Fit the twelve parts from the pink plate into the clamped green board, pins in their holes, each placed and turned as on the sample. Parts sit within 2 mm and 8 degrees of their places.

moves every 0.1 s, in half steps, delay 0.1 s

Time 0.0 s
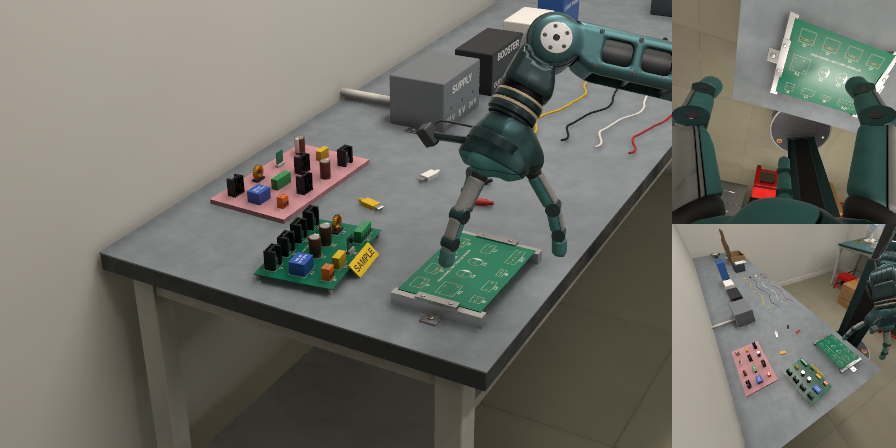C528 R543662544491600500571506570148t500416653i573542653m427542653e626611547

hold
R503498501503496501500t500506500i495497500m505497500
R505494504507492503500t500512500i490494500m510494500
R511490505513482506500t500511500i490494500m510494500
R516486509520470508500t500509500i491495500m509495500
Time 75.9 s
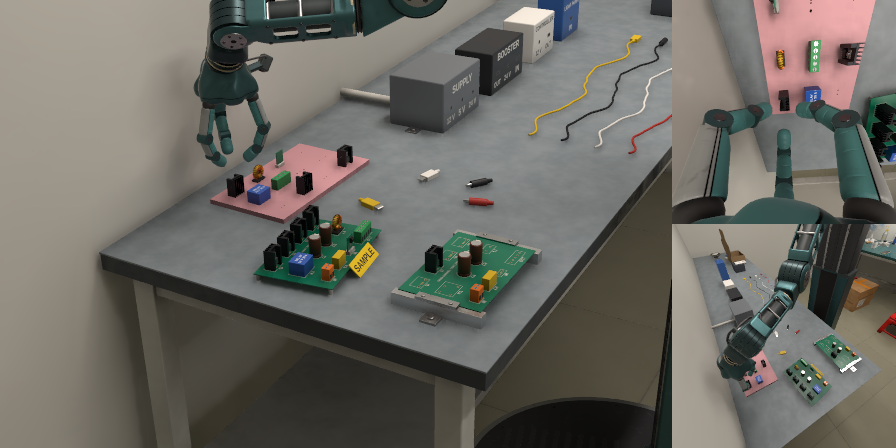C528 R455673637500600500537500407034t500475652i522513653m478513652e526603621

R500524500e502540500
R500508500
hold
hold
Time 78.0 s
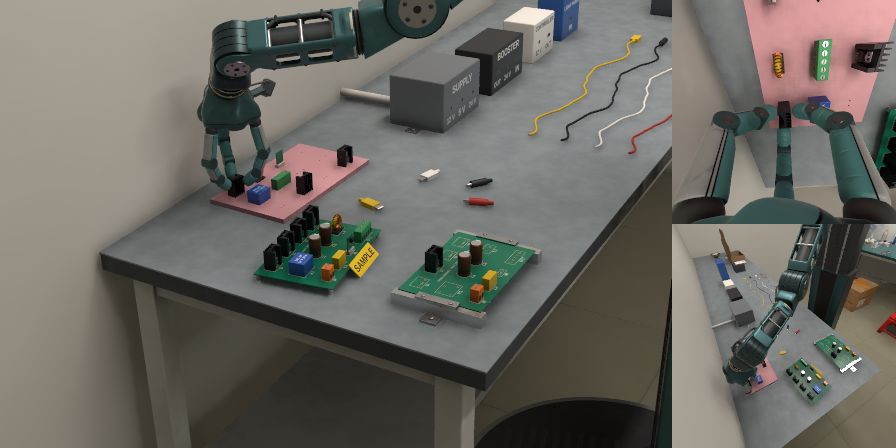C528 R455682637500600500536500407023t500482653i517510654m482510653e525609621

Ri496497499
Rt500501500i495497498
Ri493496497
Rt500502499i493496497
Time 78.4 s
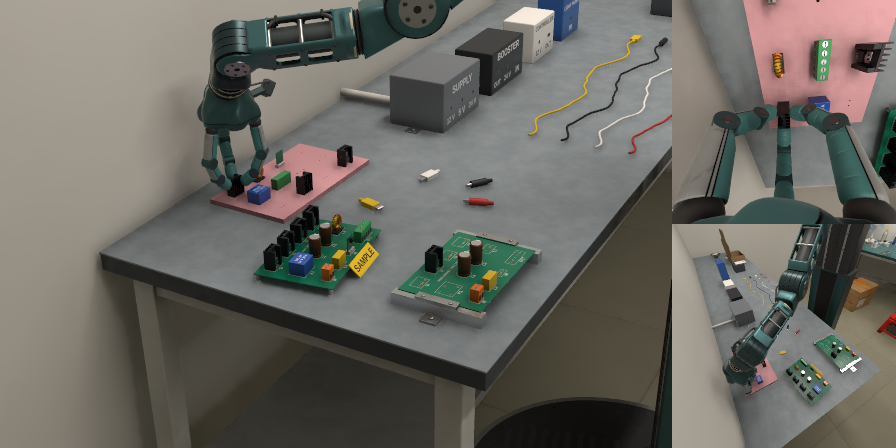C528 R455682637500600500536500407020t500481653i514508653m482510652e525609621

Rt500503498i493496496
Rt500504498i493496496
Rt500505498i493496496
R500490500
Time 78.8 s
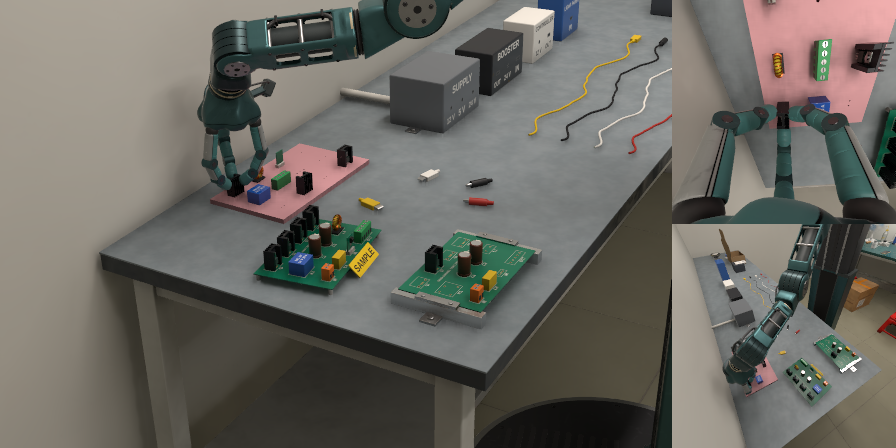C528 R455682637500600500536500407019t500481653i512507652m482510652e525609621

R500478500
R503458496500504502500
R510444488499514504500
R528446466499538518500
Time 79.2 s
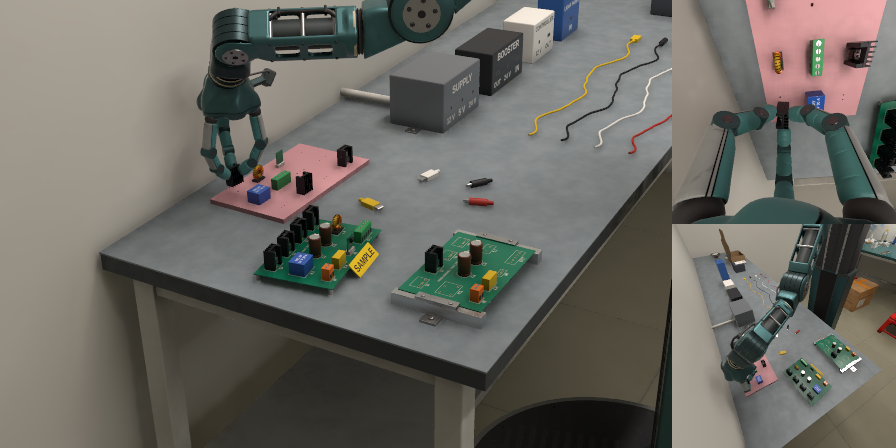C528 R455676637499600500534500406019t500481653i512507652m482510652e527611621

R550462446496562532500
R564478434487578542500
R569488429477584551500
R571496431464582555500
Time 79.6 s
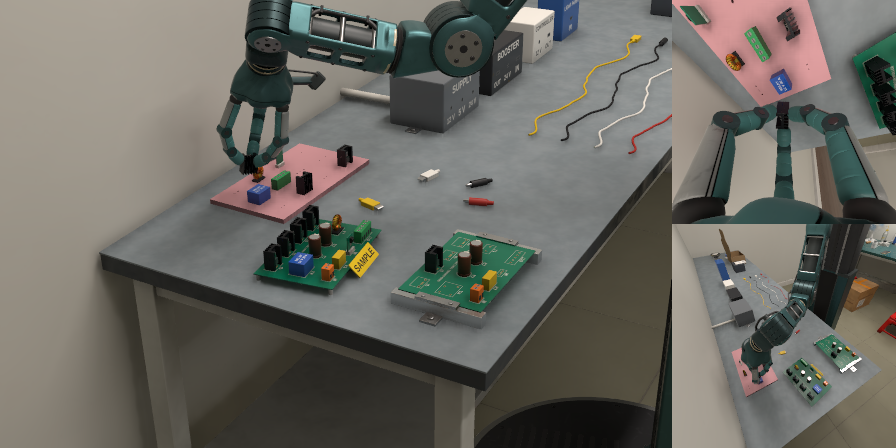C528 R465668625474596500489497401019t500481653i512507652m482510652e540622616

R571502433454578553500
R572506435443576547500
R574506436433572537500
R580506435423566523500
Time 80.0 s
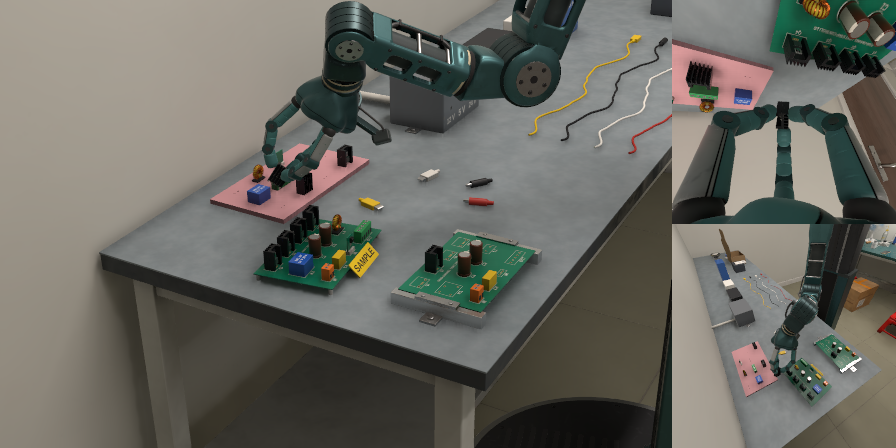C528 R479668611439579494447453429019t500481653i512507652m482510652e563634615

R585504434417564512500
R588502436416562493500
R590500440417560477500
R589500442423560462500
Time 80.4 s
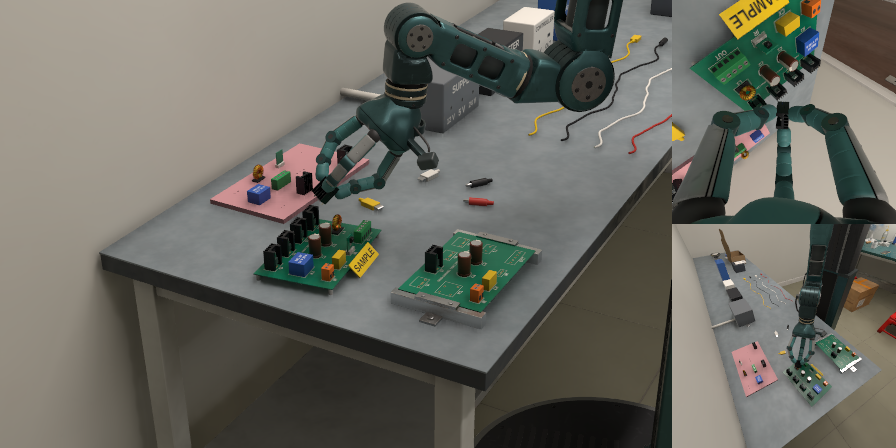C528 R497668597430569483431428495019t500481653i512507652m482510652e583639620

R591498445432562450500
R588498448444562439500
R585498454457564434500
R579500457476566431500
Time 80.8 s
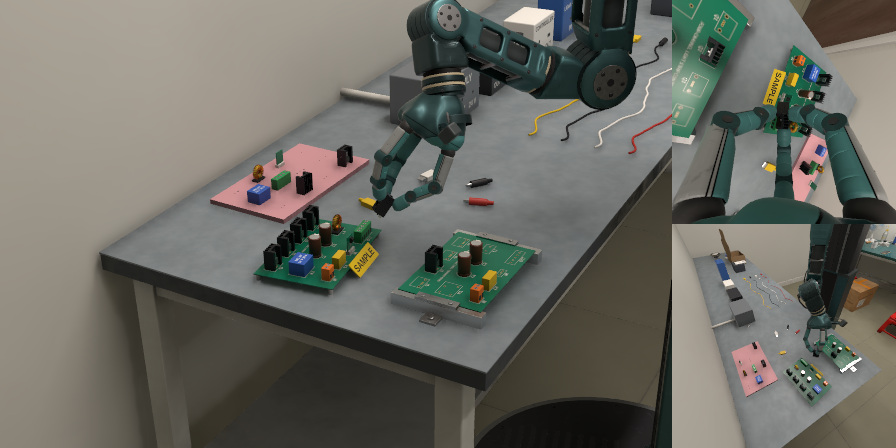C528 R516667586448583477423467555019t500481653i512507652m482510652e592639622

R570504459490564427500
R555508463507556434500
R540516468518546442500
R524526480519530461500
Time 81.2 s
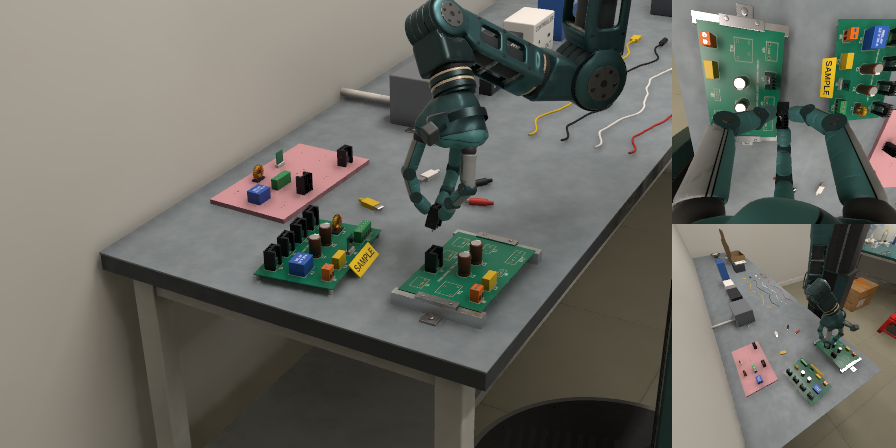C528 R531669578485598491448500585019t500481653i512507652m482510652e588639621

R510536492512514478500
R502534498506506491500
R500524500
R502512500500500500500
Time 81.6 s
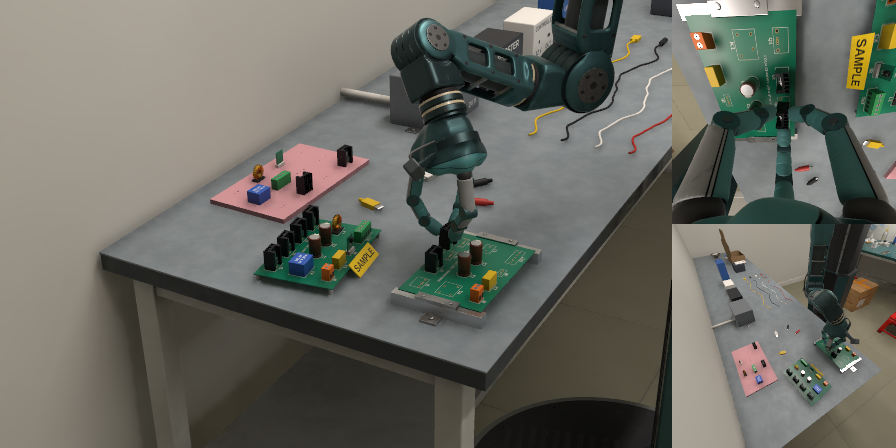C528 R533676577500600500457500590019t500481653i512507652m482510652e583639618

R500506500
hold
hold
hold
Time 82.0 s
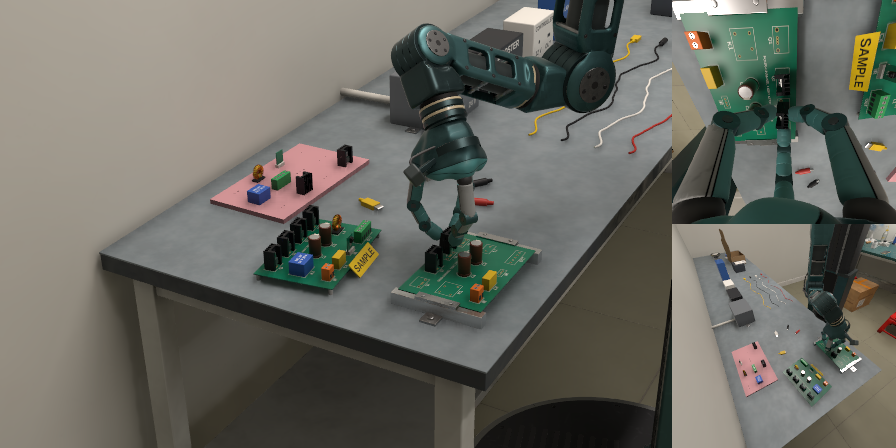C528 R533677576500600500457500590019t500481653i512507652m482510652e583639618

hold
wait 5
R500500500500496500500
R500500502500490500500
R500502502500490500500
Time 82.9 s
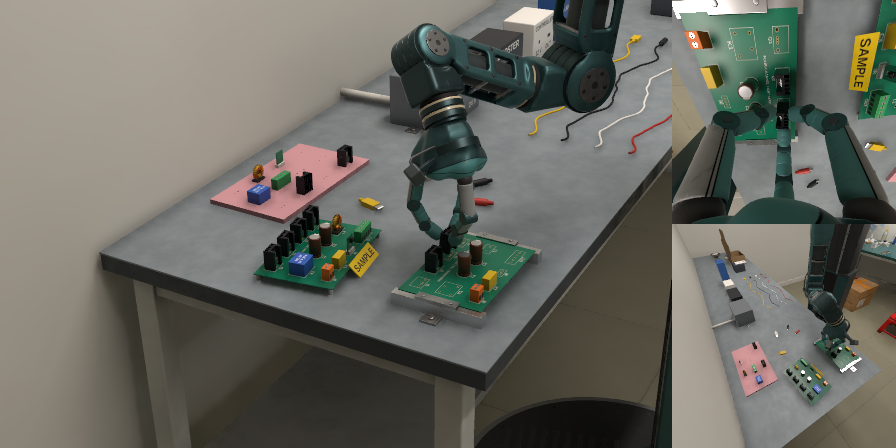C528 R533677577500600500456500590019t500481653i512507652m482510652e583639618

R500506500500494500500
R502508500
R502506500
R500506500
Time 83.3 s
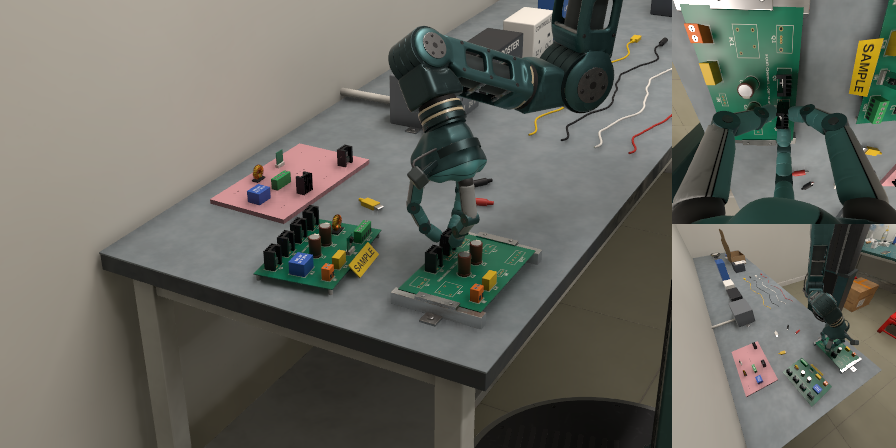C528 R533678577500600500452500587019t500481653i512507652m482510652e583638618

R500506500
R500504500
R500504500
hold
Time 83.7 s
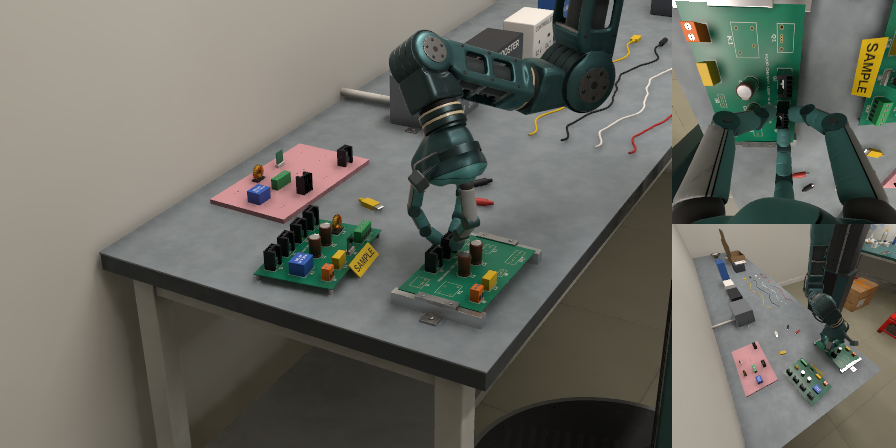C528 R533679577500600500452500588019t500481653i512507652m482510652e583639618

R500502500
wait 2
Rt500495499i504502500m496502500
Rm496502499
Rm496502500
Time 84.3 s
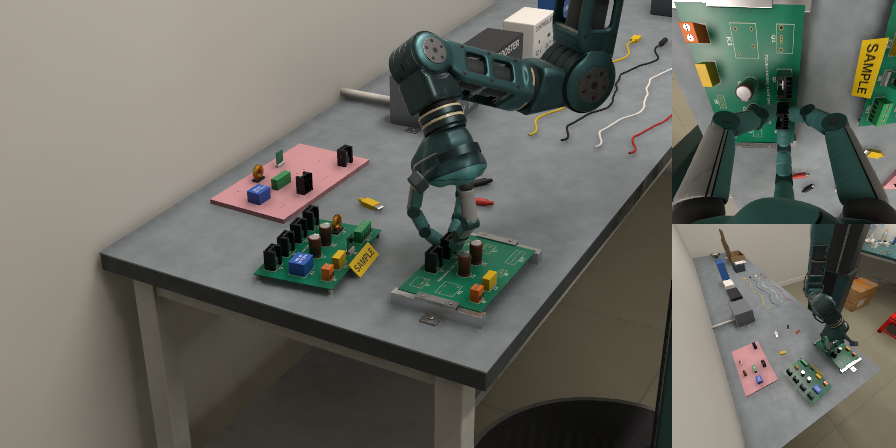C528 R533679577500600500452500588020t500481652i513507652m482511652e583639618

Rt500496500i504502499m498501500
Rt500498501i504502500
Rt500500501
hold
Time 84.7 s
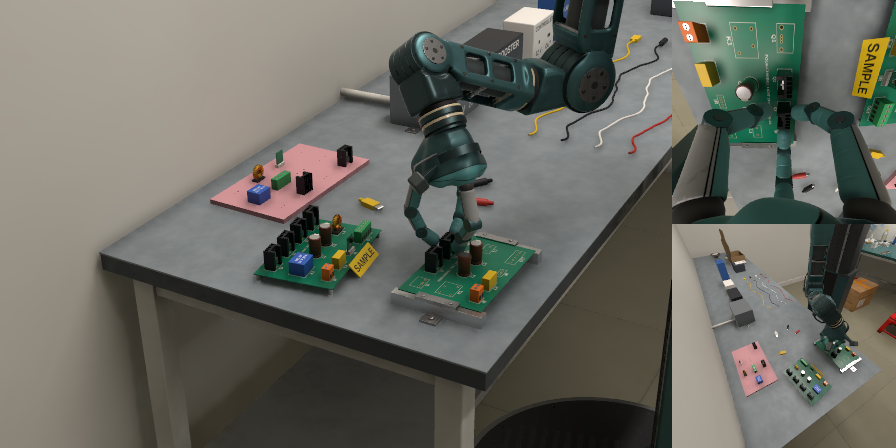C528 R533680577500600500452500588030t500475652i517510651m478513652e583639618

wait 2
R500498500
R500490500e500490500
R500474500i500500501e500474500
R500458500e498460500
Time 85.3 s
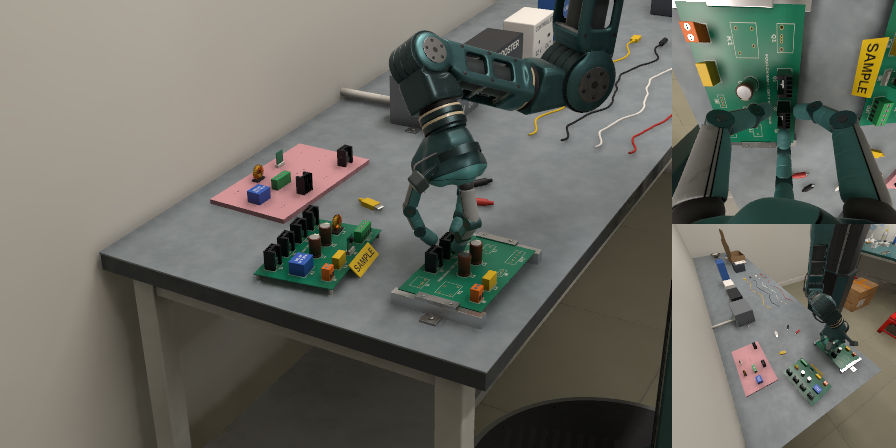C528 R533679577500600500452500588031t500476653i519511652m478513652e583638618

R500450500e498456500
R500450500e498456500
R500456500e500458500
R500468500e502458500
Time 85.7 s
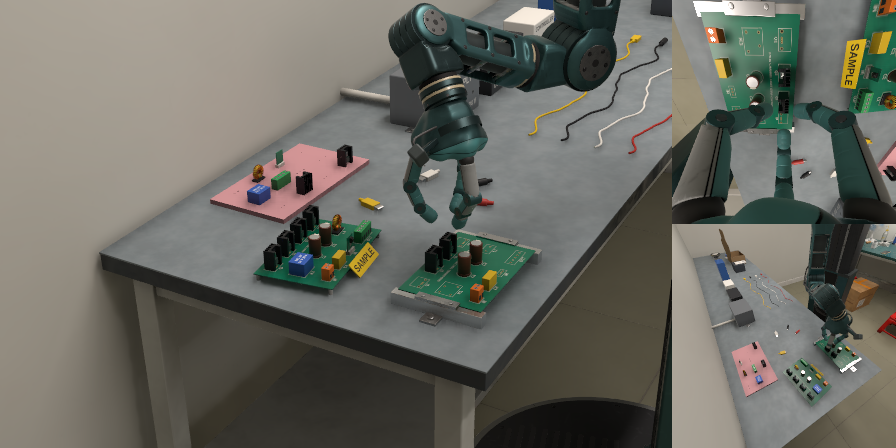C528 R533669577500600500452500588031t500476653i519511653m478513652e583629618

hold
hold
hold
hold
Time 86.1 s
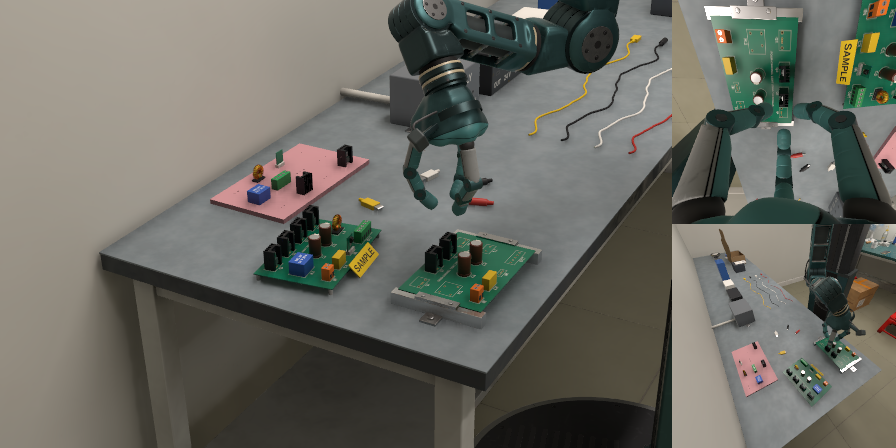C528 R533665577500600500452500588031t500476653i519511653m478513652e583624618

R500498500
Rt500498500i504502500m499501501
R495500503497496506500t500497500
R488500508492490511500i504502500m499501500
R477502514486478522500
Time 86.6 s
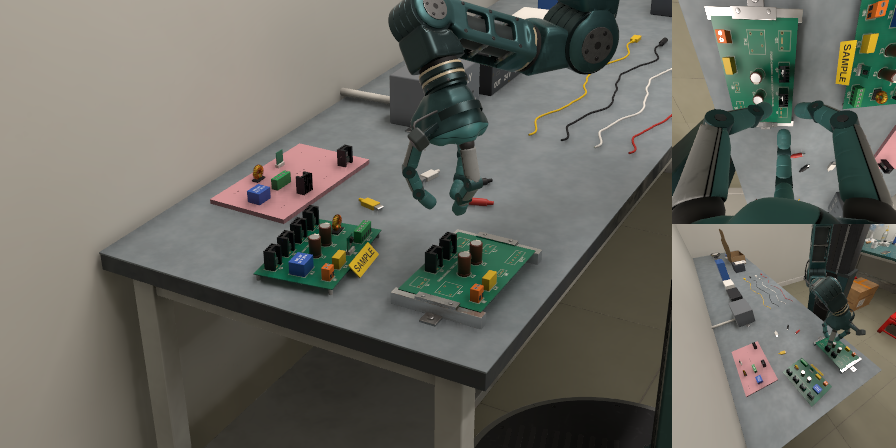C528 R533665577498600499451500587034t500474653i521512653m477513653e583624619

R464504522484468532500
R447506533490454545500
R434508541499440555500
R425508548512430559500
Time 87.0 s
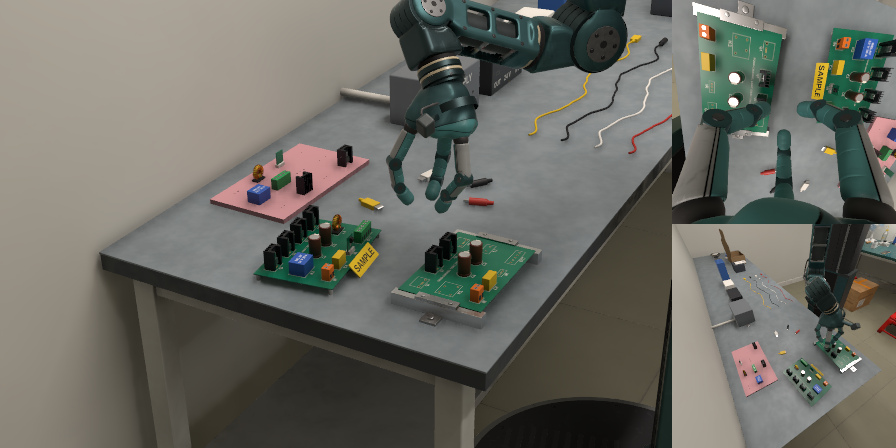C528 R525665581478597487433494574037t500473653i523513653m477513652e587624621

R418508553526426559500
R415506556543422554500
R417506557557420544500
R419502557566418532500
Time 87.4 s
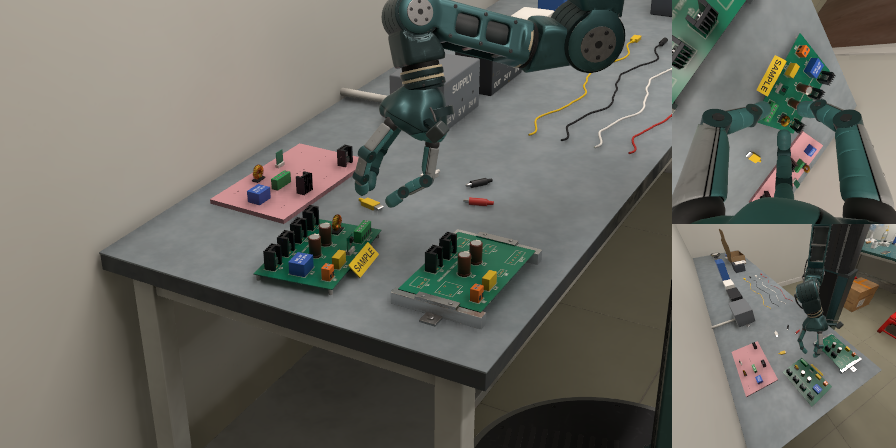C528 R507667592448584482416453526037t500473653i523513653m477513652e585624621

R421500557572418521500
R425498556574416507500
R430498553572414492500
R434496551568412481500
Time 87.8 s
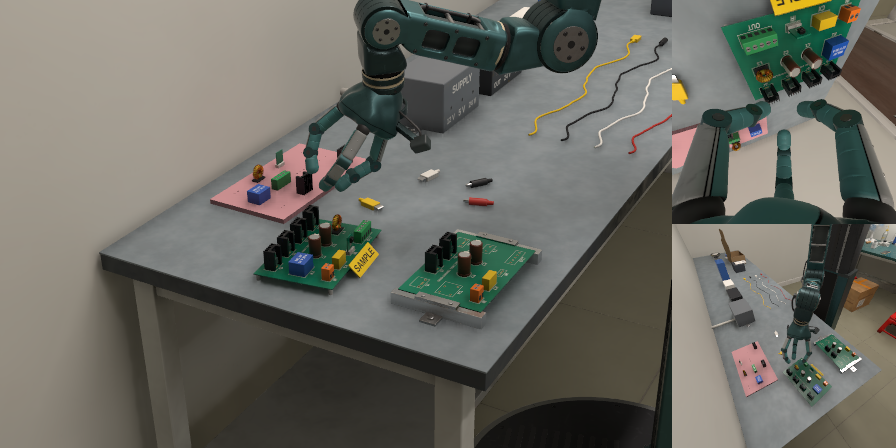C528 R491668605444582489431447451037t500473653i523513653m477513652e574623618

R436496552561410474500
R440498551552408468500
R442500551543404465500
R442502553533400463500
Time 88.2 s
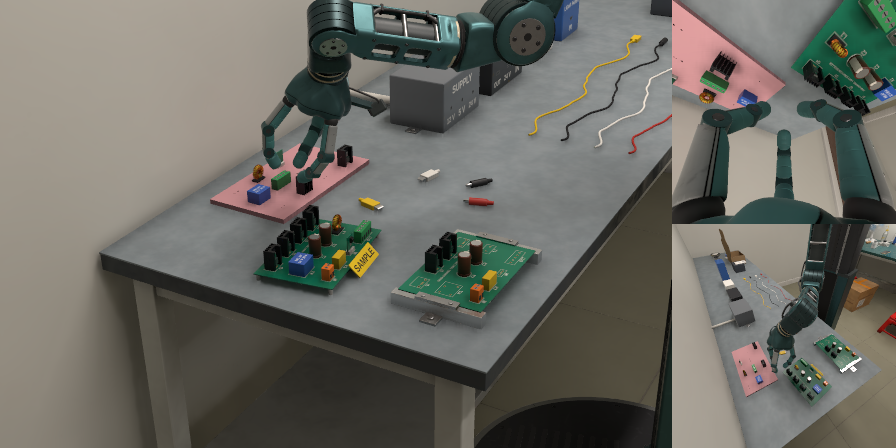C528 R478668616465594497476488404037t500473653i523513653m477513652e558618615

R444506553525398464500
R449512550515404470500
R454518543508416477500
R464526530504438487500
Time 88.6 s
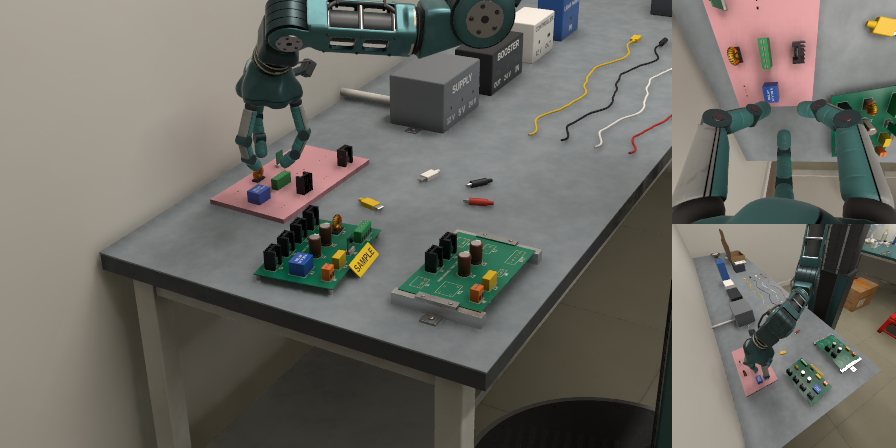C528 R468670628493600500545503411037t500473653i523513653m477513652e546612618

R477532518501458496500
R488530508500478500500
R496524501
R498514498
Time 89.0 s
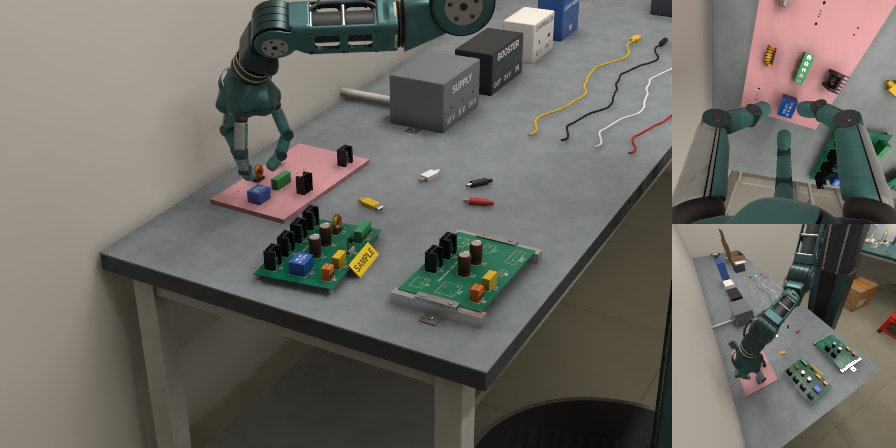C528 R463676633501600500572500431037t500473653i523513653m477513652e541609621

hold
hold
R500500500
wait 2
Rt500506500i504502499m495503500
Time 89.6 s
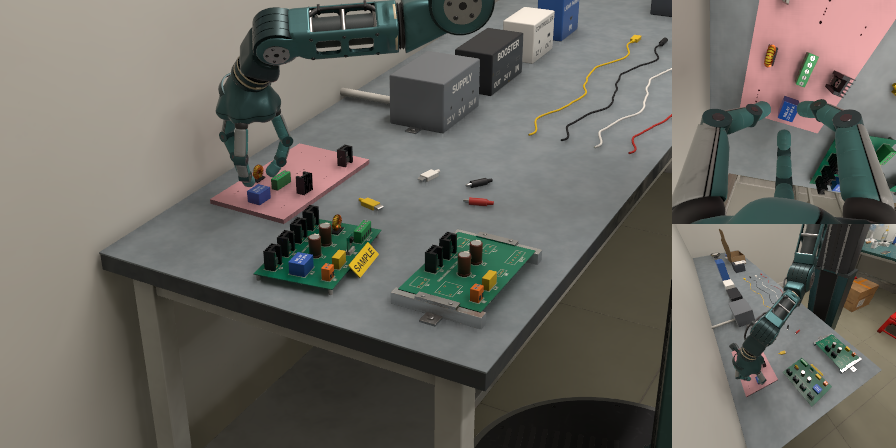C528 R463678633500600501572500431037t500473653i523513653m477513652e541609621

hold
Rt500506500i505503500m495503500
Rt500505500
hold
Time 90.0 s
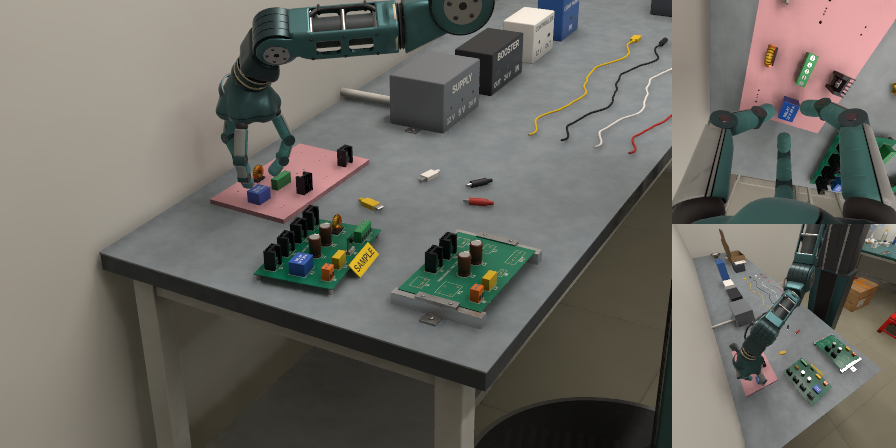C528 R463678633500600501572500431040t500479653i527516652m472516652e541609621

hold
hold
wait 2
R500506500
R500512500
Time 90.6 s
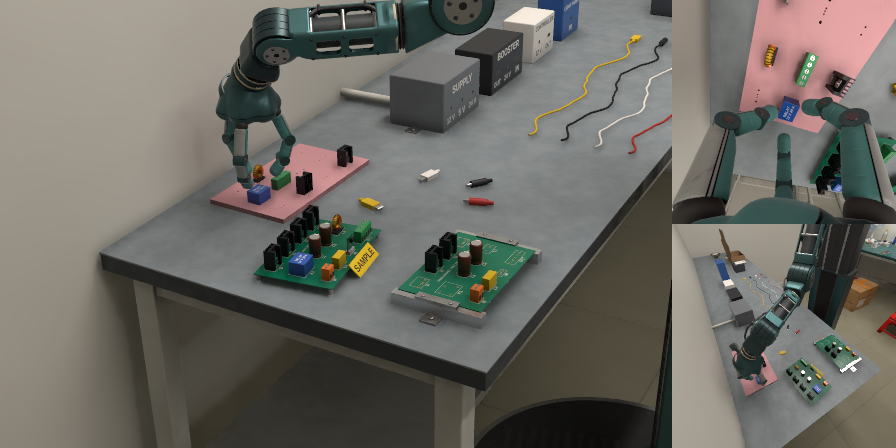C528 R463678633500600501572500431039t500482653i528516653m471517652e541609621

R500522500
R498528500
R500526500
R500518500
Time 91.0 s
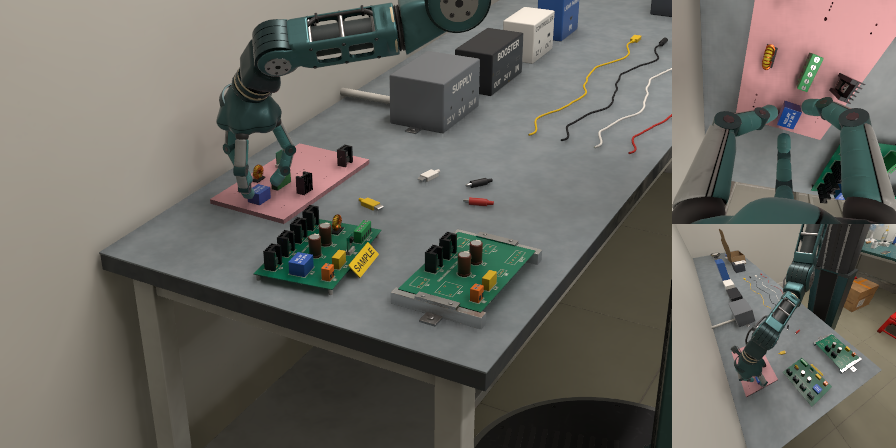C528 R463683633500600500572500431039t500482653i528516653m471517652e540608621

R500510500
hold
R500500500
hold
Rt500505501i496498501m504498501
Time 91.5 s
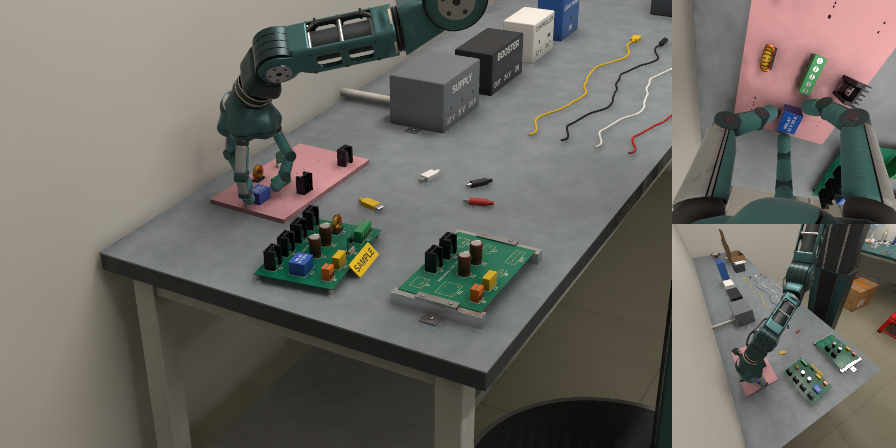C528 R463685633500600501572500431039t500482653i528516653m471517652e539607621

hold
Rt500506500i496498501m504497501
Rt500504499i495497500m506497500
Ri494497499m505497499
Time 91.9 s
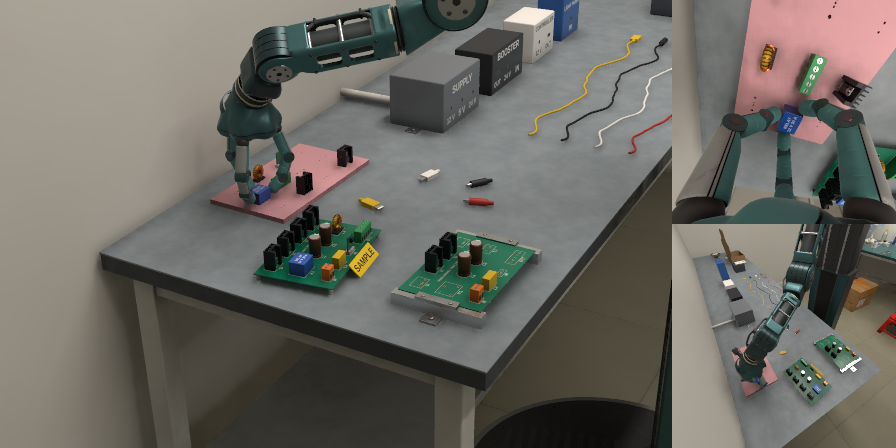C528 R463685633500600501572500431030t500488653i525514654m475514654e539607621

Ri495497499
Ri494497498m503498498
Rt500502499i493496498m505497498
Rt500503498i492496497m507496497
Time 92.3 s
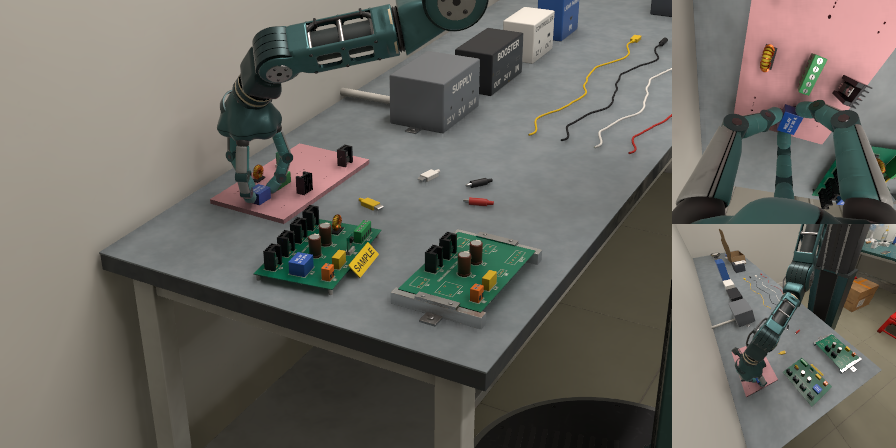C528 R463685633500600501572500431025t500489653i522513653m478513653e539607621

Ri492495497
Rt500504499
Rm507496498
hold
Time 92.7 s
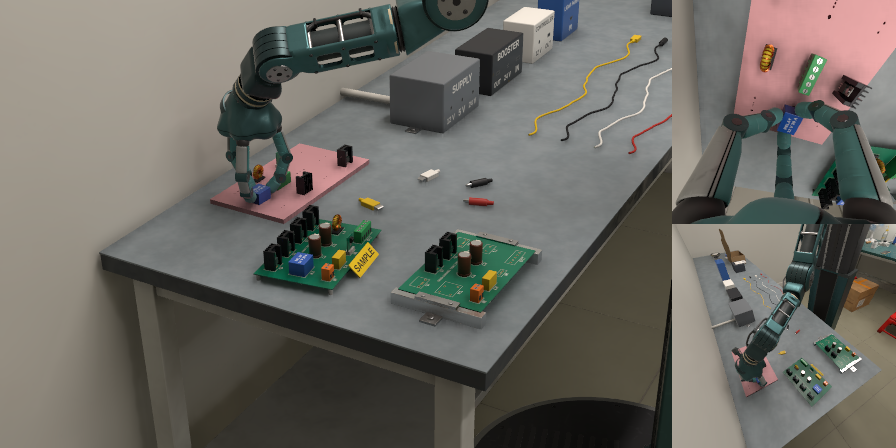C528 R463685633500600501572500431023t500490652i521512653m478513653e539607621

R500498500
R500488500
R500476498
R503454494
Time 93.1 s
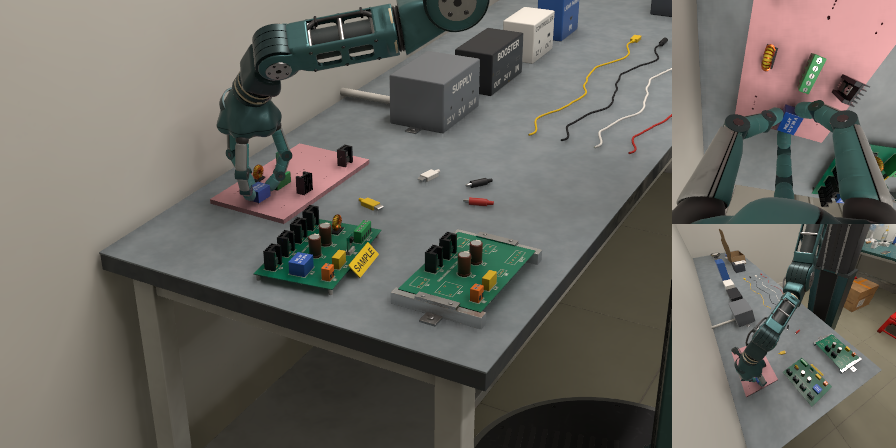C528 R463683633500600501572500431023t500490653i521512653m478513653e539607621

R509436485499500504500
R526434456500498514500
R546446425499498526500
R565464398495498540500
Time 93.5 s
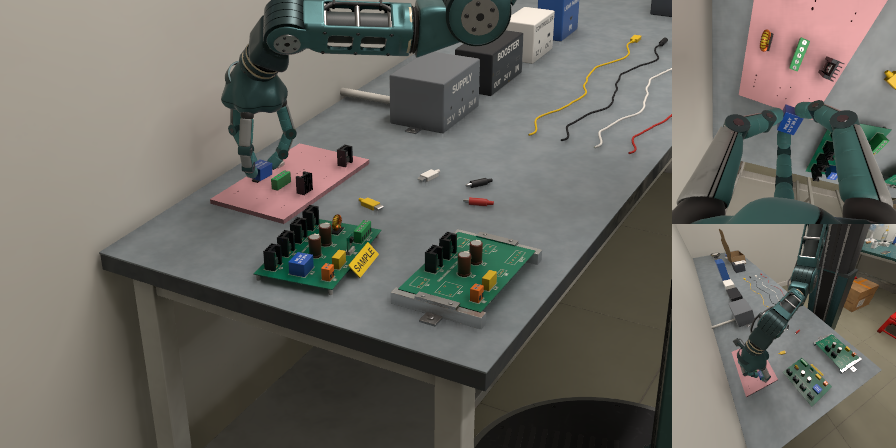C528 R466671626493600500573506432023t500490653i521512653m478513653e546612619

R577478384491500549500
R588490381485498550500
R591498384480496543500
R593502388477494526500
